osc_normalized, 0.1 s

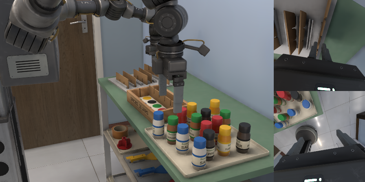R 419 -427 1052, 0 0 -100, 0 -100 0, 110. L 650 480 864, 0 0 -100, 96 26 0, 16. Base. Camera 167 -1150 1375, 21 91 -36, 97 -23 -2

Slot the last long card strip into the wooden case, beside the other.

[0.000, 0.000, 0.000, 0.000, 0.000, 0.000, -1.00, 0.000, 0.000, -0.054, 0.000, 0.000, 0.000, 0.70, 0.000, 0.000, 0.000]
